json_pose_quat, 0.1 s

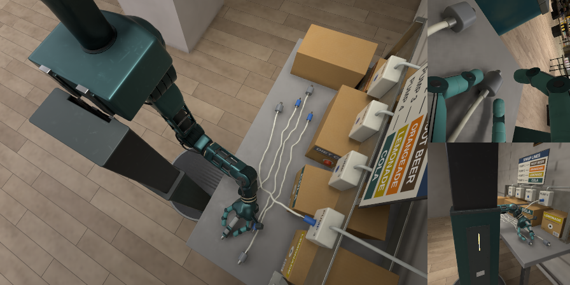R -161 -326 42, -86 16 -48, -8 89 44, 49, tips 0 -33 152, 28 16 152, -28 16 152. Base. Camera -120 -365 1028, 23 26 -94, 50 -86 -11
{"arm": {"position": [-0.161, -0.326, 0.042], "rotation": [0.478, 0.148, -0.848, -0.176], "gripper": 0.049, "thumb": [0.000, -0.033, 0.152], "index": [0.028, 0.016, 0.152], "middle": [-0.028, 0.016, 0.152]}, "base": [0.000, 0.000, 0.000]}

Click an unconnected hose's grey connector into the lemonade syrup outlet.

{"arm": {"position": [-0.168, -0.324, 0.030], "rotation": [0.477, 0.145, -0.848, -0.177], "gripper": 0.040, "thumb": [0.000, -0.028, 0.152], "index": [0.024, 0.014, 0.152], "middle": [-0.024, 0.014, 0.152]}}
